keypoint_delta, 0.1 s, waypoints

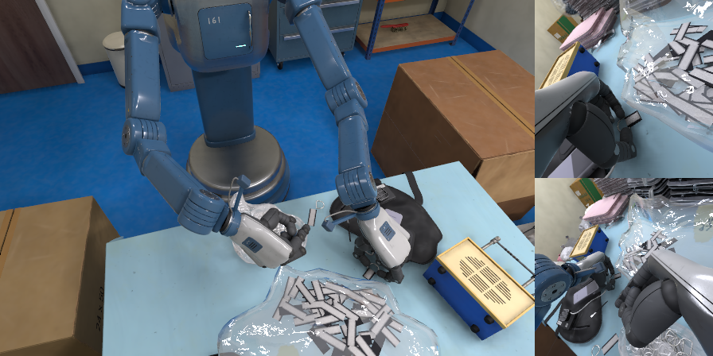R 86 743 449, 66 50 57, 49 29 -82, 0, tips 30 63 114, 25 67 177, 9 62 106, -14 57 94, -32 55 84. L 285 880 402, 0 100 -1, -73 1 68, 10, tips 24 -44 155, 25 -89 157, 9 -62 105, -14 -57 94, -30 -55 85. Camera 1628, -1 77 64, 100 1 0

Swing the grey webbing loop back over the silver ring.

R500500500501500498501500498t501501500i500501501m500500500r500500500l500500500 L500502500503499498497500504t500500499i500501499m500500500l500500500
